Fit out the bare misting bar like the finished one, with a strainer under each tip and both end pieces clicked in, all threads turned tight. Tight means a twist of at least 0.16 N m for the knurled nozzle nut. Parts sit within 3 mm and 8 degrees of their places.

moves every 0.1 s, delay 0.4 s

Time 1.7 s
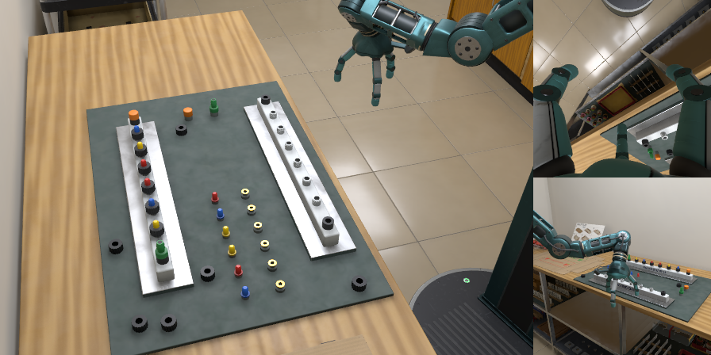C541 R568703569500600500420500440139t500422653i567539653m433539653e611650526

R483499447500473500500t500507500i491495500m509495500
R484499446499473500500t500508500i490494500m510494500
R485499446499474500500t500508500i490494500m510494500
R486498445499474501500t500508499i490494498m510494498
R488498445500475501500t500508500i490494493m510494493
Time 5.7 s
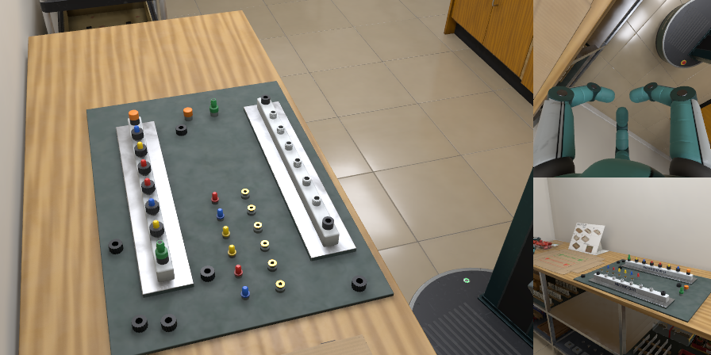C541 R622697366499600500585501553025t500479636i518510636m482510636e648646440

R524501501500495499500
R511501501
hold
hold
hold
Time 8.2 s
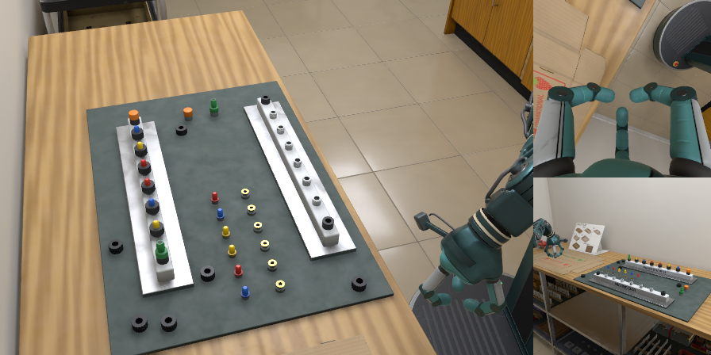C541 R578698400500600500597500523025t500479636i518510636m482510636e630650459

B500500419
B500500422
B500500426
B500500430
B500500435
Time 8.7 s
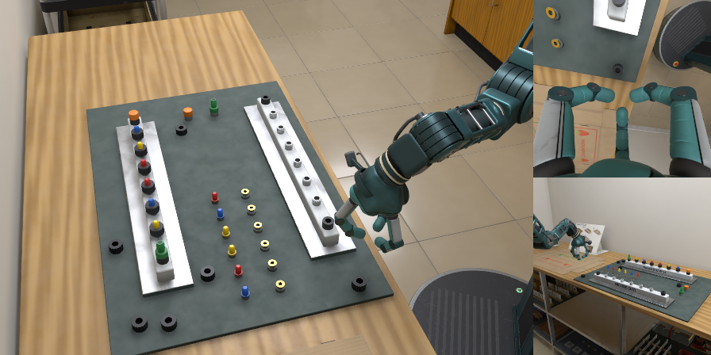C541 R549698436500600500600500492025t500479636i518510636m482510636e617650476

B500500442
R500499499 B500500448
B500500455
R500500499 B500500462
B500500470
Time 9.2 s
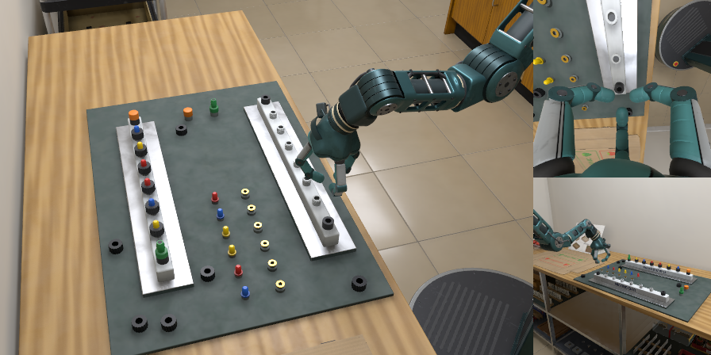C541 R535698469500600500595500468025t500479636i518510636m482510636e610650493

B500500477
R500500499 B500500486
hold
B504500504
B510500515
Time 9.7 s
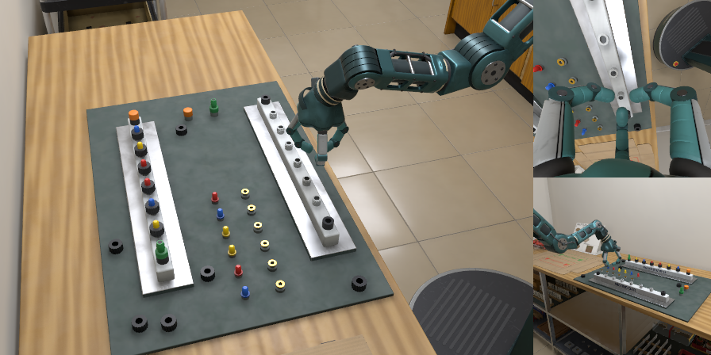C541 R531698493500600500588500453025t500479636i518510636m482510636e609650504

R500500500 B518500529
R499501500 B526501541
B534502552
B540502560
R498501500 B544503565
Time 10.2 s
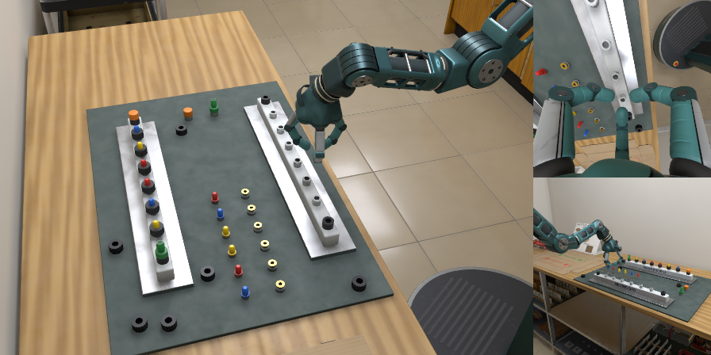C541 R530698493500600500588500452025t500479636i518510636m482510636e607650506

R499500499 B547503572
B550504576
B552504578
B552504577
R499501499 B551504575
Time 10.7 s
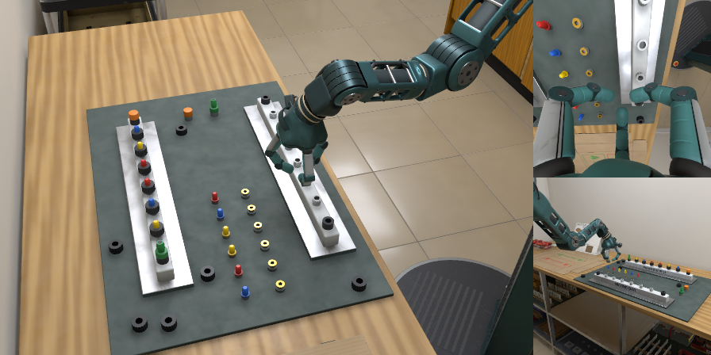C541 R520698473500600500596500473025t500479636i518510636m482510636e594650502

B548503572
B545503566
B540503559
R501499500 B534502551
B526502539
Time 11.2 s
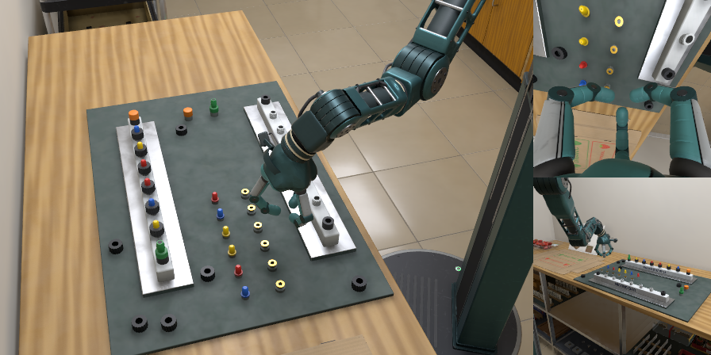C541 R513698444500600500600500502025t500479636i518510636m482510636e577649494

R501499501 B519501528
B511501517
R501499502
hold
hold
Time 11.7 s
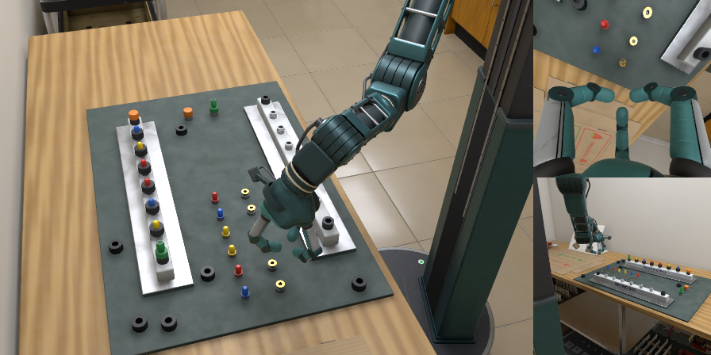C541 R513699425500600500598500520025t500479636i518510636m482510636e566649484

hold
hold
hold
hold
hold
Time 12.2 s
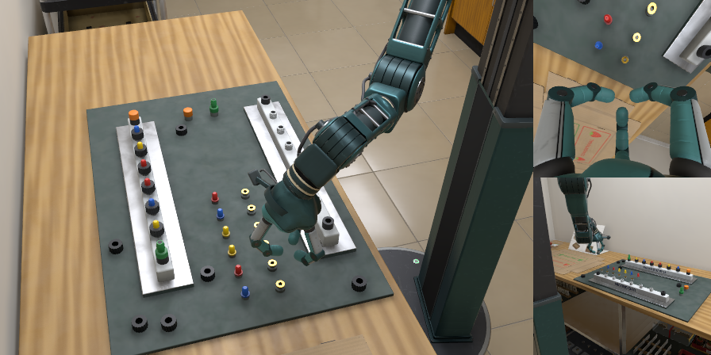C541 R514698423500600500597500523025t500479636i518510636m482510636e564650483

B500500500
hold
hold
hold
R495503508500501500500
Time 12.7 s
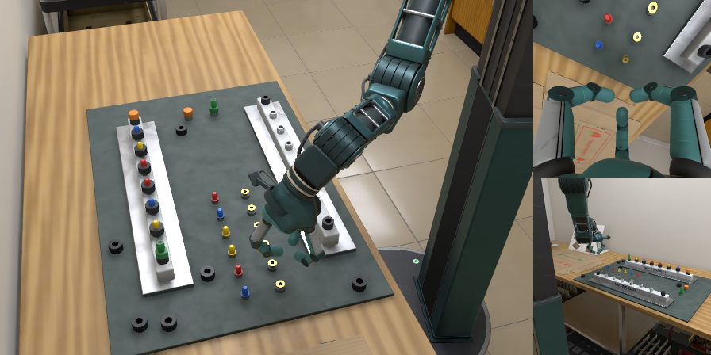C541 R514698423500600500597500523025t500479636i518510636m482510636e564650483

R491506516
R491509518500501500500
R493510514500501500500
R495507507
R499503502
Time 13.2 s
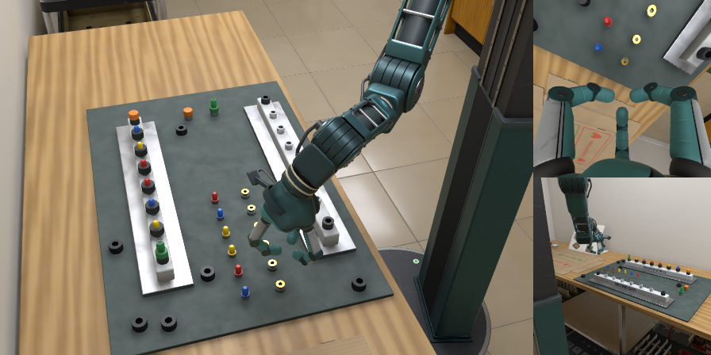C541 R513699424500600500597500523025t500479636i518510636m482510636e564650484

hold
hold
R500500500
R500504500e500504500
R500512500e500512500
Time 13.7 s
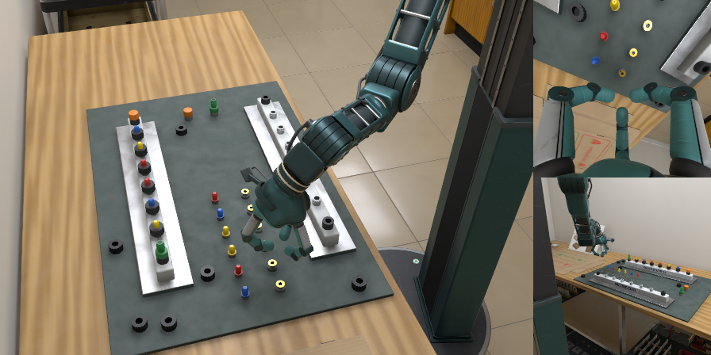C541 R510702429500600500598500521025t500479636i518510636m482510636e564653488

R500521500e500519500
R500526500e500522500
R500525500e500522500
R500523500e500521500
R500519500e500520500
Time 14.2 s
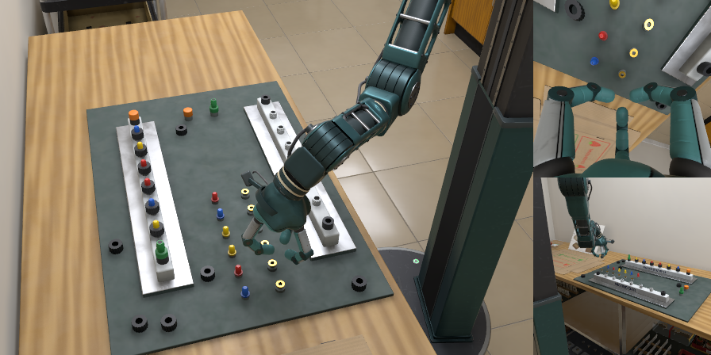C541 R510705429500600500598500521025t500479636i518510636m482510636e564655488

R500517500e500520500
R500512500e499519499
hold
hold
hold
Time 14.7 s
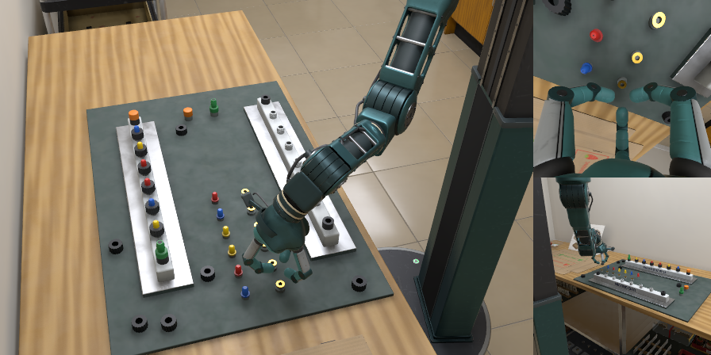C541 R510719429500600500598500521025t500479636i518510636m482510636e564666488

hold
R500500501
hold
hold
hold
hold
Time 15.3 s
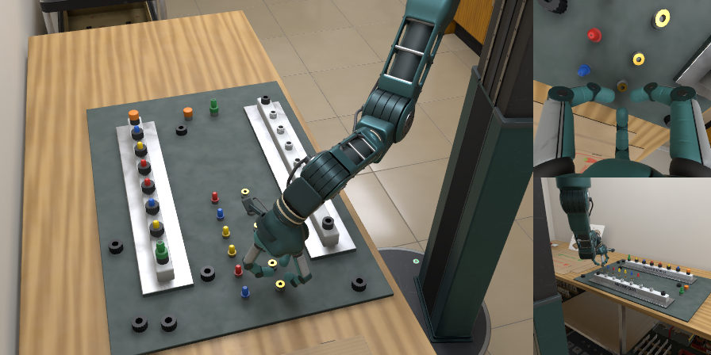C541 R510721429500600500598500521025t500479636i518510636m482510636e564671488

R500506500
R500513500
R500517500
R500518500
R500515500
R500510500
hold
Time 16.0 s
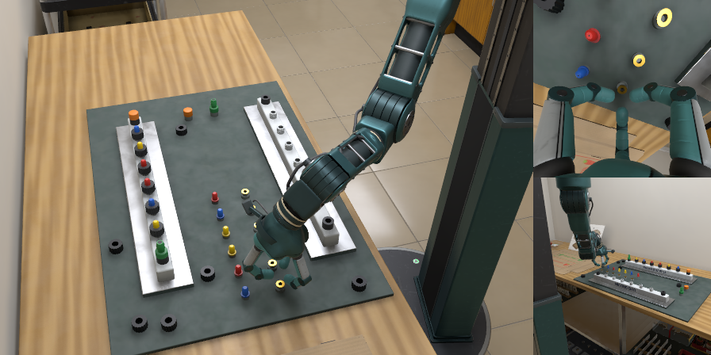C541 R510723429500600500598500521025t500479636i518510636m482510636e564671488

R500501500
hold
hold
Rt500505500i496498500m504498500
hold
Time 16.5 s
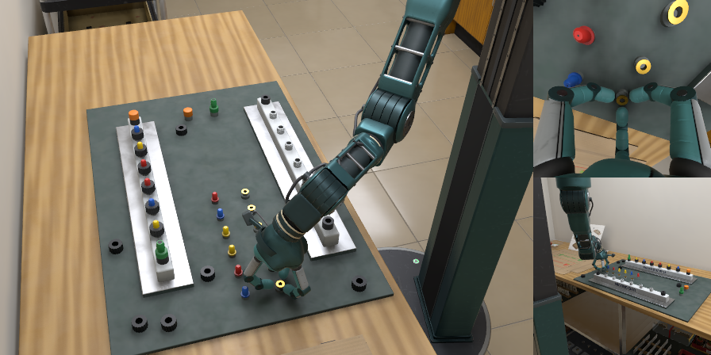C541 R510730429500600500598500521025t500479636i518510636m482510636e564671488

Rt500505500i496498500m504498500
Rt500504500i496498500m504498500
Rt500504500i496498500m504498500
Rt500504500i496498500m504498500
Rt500500499i499499499m501499499
Rt500501498i497498497m504498497
Rt500502497i496498496m504498496
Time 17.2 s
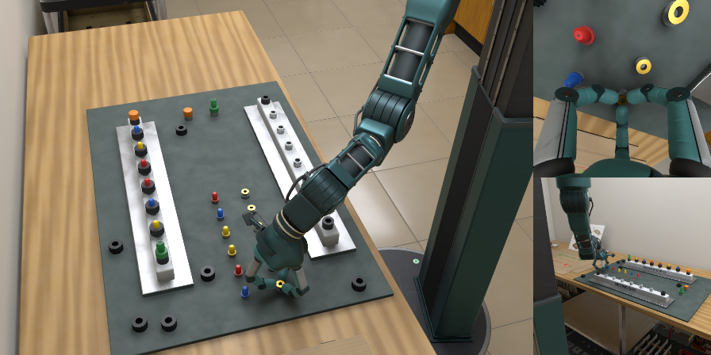C541 R510730429500600500598500521016t500485636i514508636m486508636e564671488

Rt500502498i496498497m504498497
R500497500t500502499
R500490500
R501482501
R502475504
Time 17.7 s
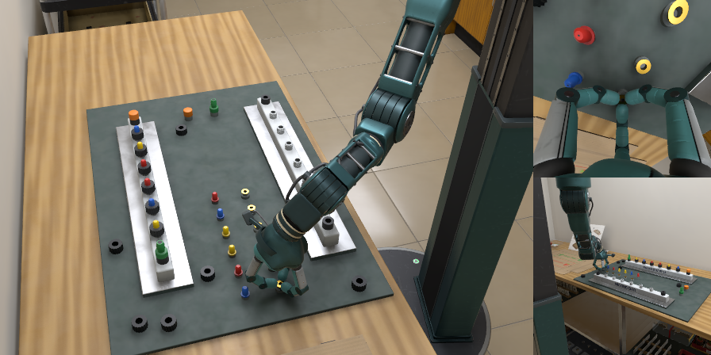C541 R510730429500600500598500521011t500487636i512507636m488507636e564671488

R504472511500501500500
R508471520500502500500
R512474530501504500500
R516479538501505499500
R518484544500506499500
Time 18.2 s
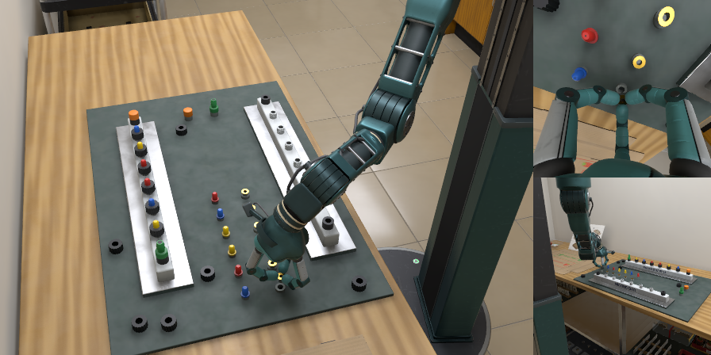C541 R511723430500600500598500521011t500487636i512507636m488507636e564672489

R519489547500506500500
R519493547501506500500
R519495547501506499500
R518497546501505499500
R517499543501504500500
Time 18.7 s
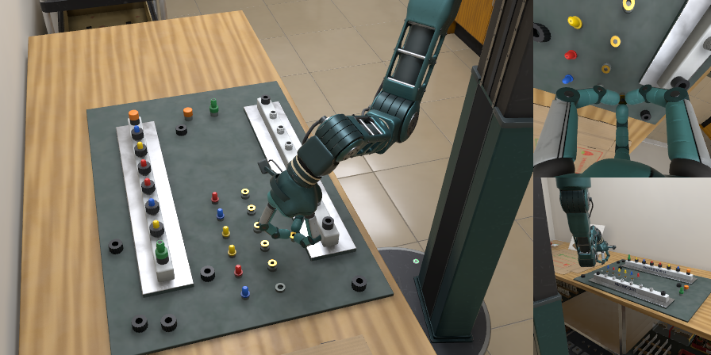C541 R516711444500600500599500515011t500487636i512507636m488507636e570679499

R514500535
R510501525501501499500
R506501514
hold
hold
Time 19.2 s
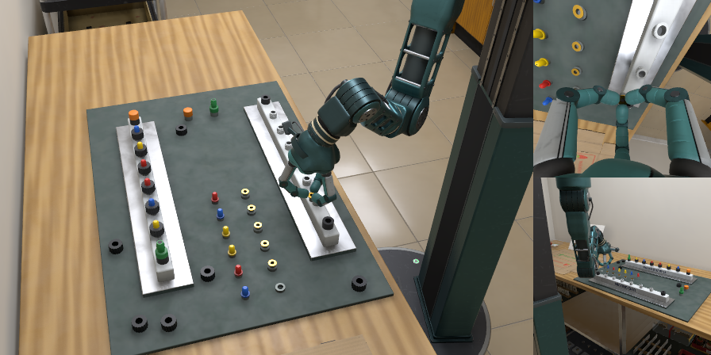C541 R527707471499600499600501505011t500487636i512507636m488507636e579686515

hold
R500500500
R500501501
R500509501
R501517500
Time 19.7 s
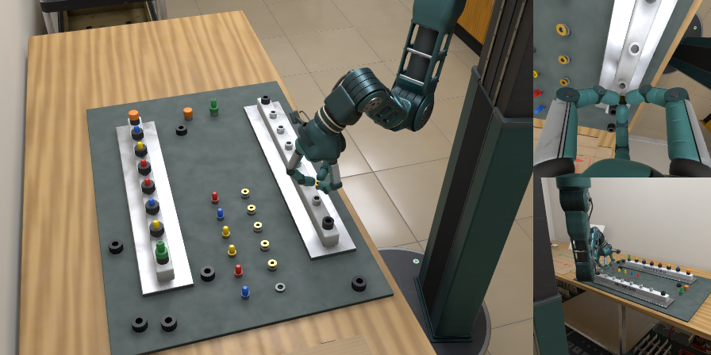C541 R530708478500600500600500504011t500487636i512507636m488507636e583688520

R501518500
R500515500
R500513500
R500510500
R500506500
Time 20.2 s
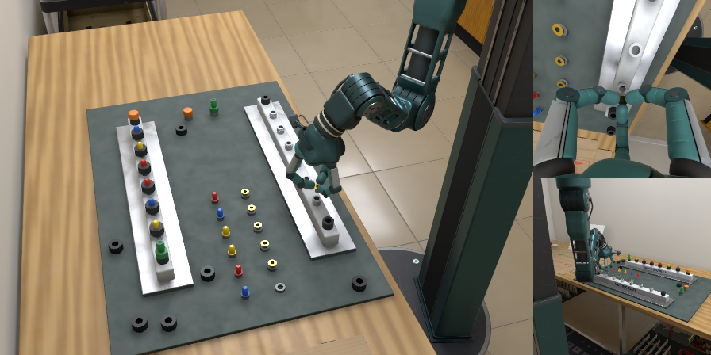C541 R530711478500600500600500504011t500487636i512507636m488507636e584688522

hold
hold
Rt500501500
R500500500500501501500i497498498m503498498
R500500500500502501500t500501500i499499499m501499499
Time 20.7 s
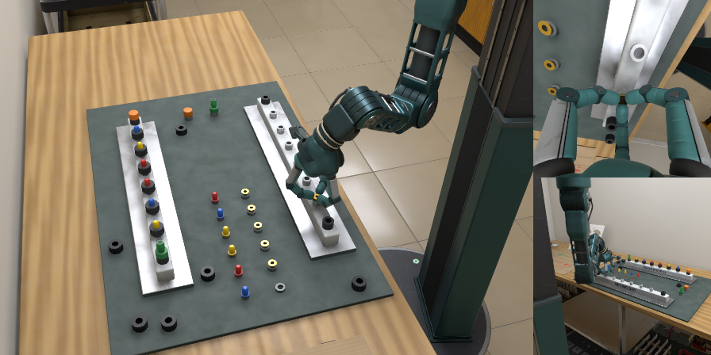C541 R530717478500600500600500504011t500487636i512507636m488507636e586688524

R500500500500502500500t500500499i501500500m499500500
R500499500t500499500i501501500m499501500
R500498500t500497500i502501500m498501500
R499492499500499500500t500495500i504502500m496502500
R497487495500498500500t500494500i505503500m496503500
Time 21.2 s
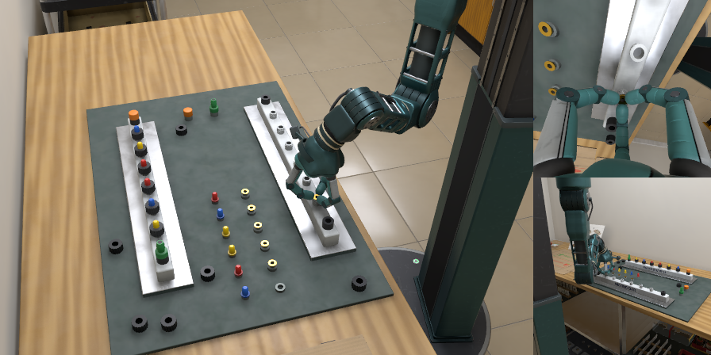C541 R530717478499600500600500503011t500487636i512507636m488507636e586688524

R489487485500498500500
R482491473
R476497464500498500500
R472502459500498500500
R471507458500498500500
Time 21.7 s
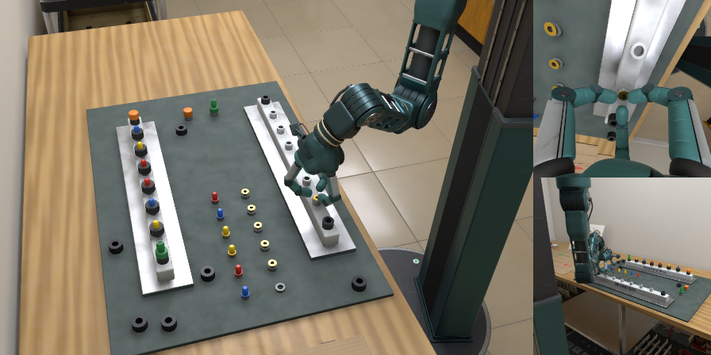C541 R530714477500600500600500503020t500482636i516509636m484509636e585688522

R473510459499498500500
R475513462499498500500
R478514467499498501500
R484513476
R490510485
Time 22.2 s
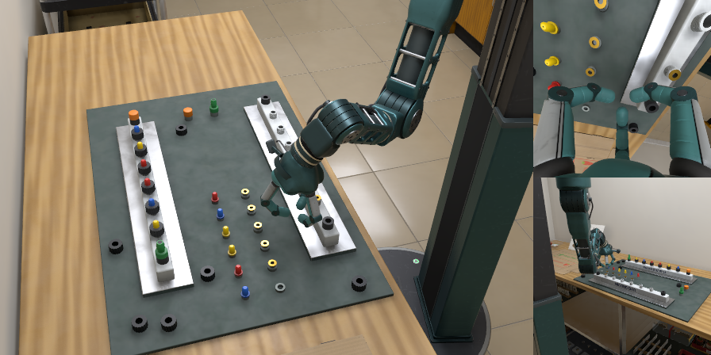C541 R517714459500600501600500506024t500480636i518510636m482510636e572683506

R495505493
hold
hold
R500501501500500500500
R500501500
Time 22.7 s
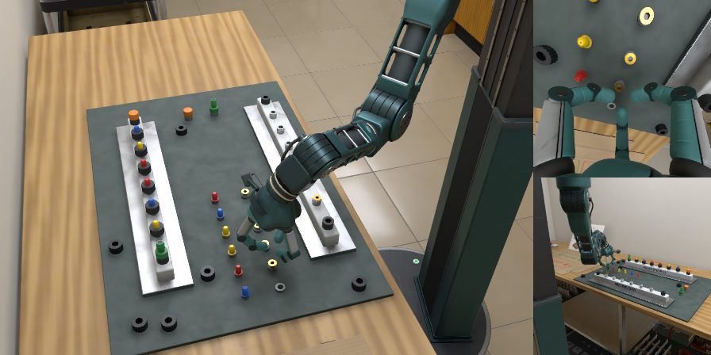C541 R507720444500600500600500509024t500480636i518510636m482510636e564676496

hold
R500501500
R500506500
R500512500
R500516499
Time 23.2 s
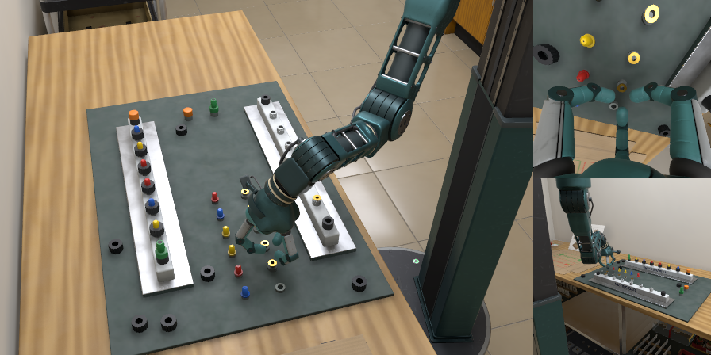C541 R506721443500600500600500509024t500480636i518510636m482510636e564675495

R501518499
R501514500
R500510500
hold
hold
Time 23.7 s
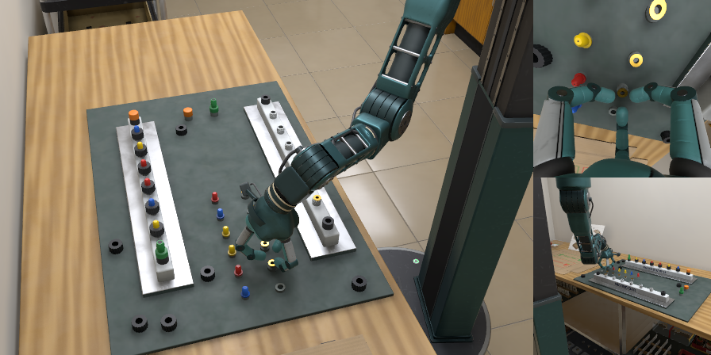C541 R506726442500600500600500509024t500480636i518510636m482510636e564676496

hold
hold
Rt500503500i498499500m502499500
Rt500505500i496498500m504498500
hold
Rt500504500i496498500m504498500
